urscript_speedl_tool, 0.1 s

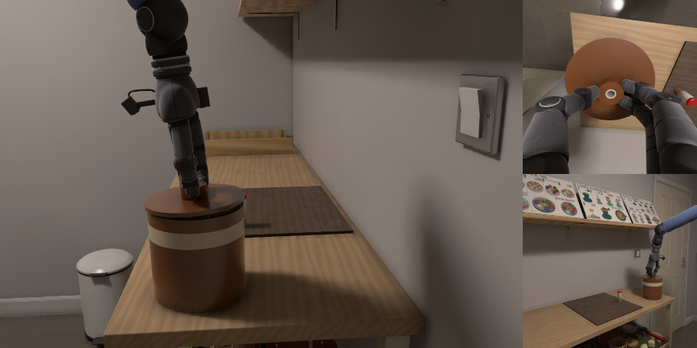R -118 201 749, 12 99 3, -10 -2 99, 32, tips 0 -28 176, 15 27 178, -15 26 178. Base. Camera 400, 0 24 97, 100 2 0

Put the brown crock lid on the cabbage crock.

speedl(in_tool([-0.012, 0.002, 0.024, -0.02, 0.12, 0.01]), a=5)
rq_move(225)
set_thumb([0.000, 0.000, 0.000])
set_index([0.000, 0.000, 0.000])
set_middle([0.000, 0.000, 0.000])
set_base([0.000, 0.000, 0.00])
